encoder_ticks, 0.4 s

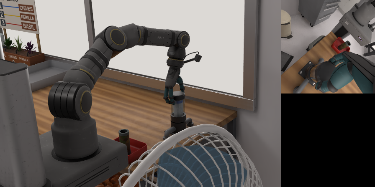R joints -19 59 -37 54 29 92 171, 558 3 926, 33 -2 -94, -94 3 -33, 50, tips 14 8 105, 18 72 105, 3 71 105. Torso joints 561. Base. Camera -651 -939 1528, 68 64 -35, 66 -75 -7
1832,2723,1629,2666,2377,3098,3997,50,14,8,105,18,72,105,3,71,105,561,0,0,2048

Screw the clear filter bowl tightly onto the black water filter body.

1834,2721,1630,2671,2387,3093,4013,36,15,31,101,17,56,103,4,64,104,561,0,0,2048
